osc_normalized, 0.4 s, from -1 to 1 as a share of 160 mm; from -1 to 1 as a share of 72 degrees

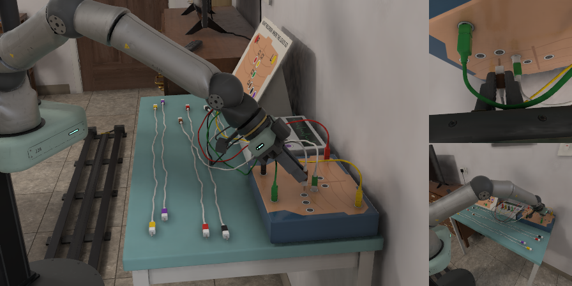R 854 -18 99, 66 16 -73, -24 97 0, 11. Base. Camera 1130 -918 567, -42 82 -39, 89 45 -3

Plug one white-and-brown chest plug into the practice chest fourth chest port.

[0.001, 0.008, -0.020, 0.000, 0.000, 0.000, 1.00, 0.000, 0.000, 0.000]
